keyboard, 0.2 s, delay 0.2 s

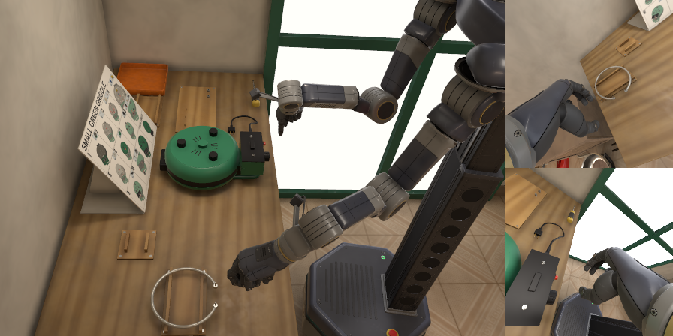R 169 912 1151, 0 100 0, 21 0 98, 34, tips 15 22 124, 23 71 126, 6 72 125, -10 40 66, -21 39 59. L 72 883 562, 0 100 0, 100 0 5, 42, tips 15 -18 124, 23 -75 126, 6 -75 125, -10 -40 66, -21 -39 60. Base. Camera 1092, 5 69 72, 100 -8 0

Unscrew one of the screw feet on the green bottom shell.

R> x1 B 45 -36 3.6
